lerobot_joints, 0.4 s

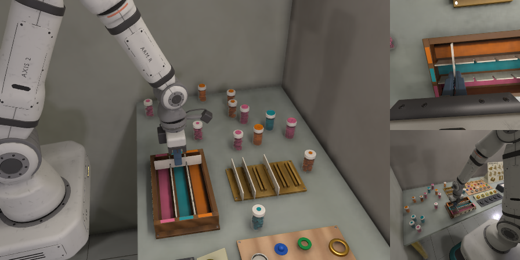R joints -13 23 134 0 23 17, 423 81 52, 0 0 -100, -8 -100 0, 2. Torso joints 464. Base. Camera 347 -622 704, 14 78 -61, 97 -22 -5
{"j1.pos": -12.7, "j2.pos": 23.0, "j3.pos": 133.7, "j4.pos": -0.4, "j5.pos": 23.2, "j6.pos": 17.5, "grip.pos": 2, "t1.pos": 464.3, "forward.pos": 0.0, "left.pos": 0.0, "turn_left.pos": 0.0}

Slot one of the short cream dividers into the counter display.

{"j1.pos": -12.7, "j2.pos": 25.0, "j3.pos": 133.9, "j4.pos": -0.6, "j5.pos": 20.8, "j6.pos": 17.7, "grip.pos": 0, "t1.pos": 464.2, "forward.pos": 0.0, "left.pos": 0.0, "turn_left.pos": 0.0}
